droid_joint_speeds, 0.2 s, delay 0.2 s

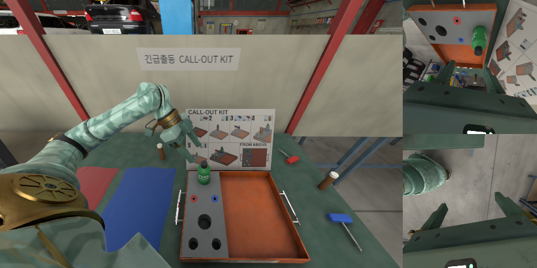R joints 47 93 -27 119 140 -123 24, 354 -446 249, 0 0 -100, 72 -69 0, 110. L joints 37 66 -14 129 129 -104 11, 400 252 234, 18 -51 -84, 94 34 0, 66. Torso joints 311. Base. Head 35 38. Camera 148 50 559, 65 45 -62, 57 -82 0

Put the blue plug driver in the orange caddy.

[0.00, -0.01, 0.01, 0.00, 0.01, -0.02, 0.03, 0.00, -0.01, 0.00, 0.01, -0.01, 0.00, 0.00, -0.01, 0.40, 0.000, -0.013, -0.121, 0.36, 0.00, 0.00]
